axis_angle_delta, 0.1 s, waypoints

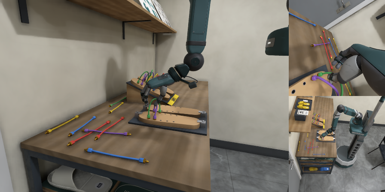R 537 208 105, 36 -9 -93, 73 64 22, 24, tips 15 23 125, 24 63 125, 6 63 125. Base. Camera 219 822 307, 48 -84 -25, -87 -50 1

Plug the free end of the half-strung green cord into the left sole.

position: 0.5 0.4 2.7; rotation: 0.50 0.63 -0.60 7.5; gripper: 2.0; thumb: 0.0 0.6 0.0; index: 0.0 0.1 0.0; middle: 0.0 0.0 0.0
base: 0.0 0.0 0.0
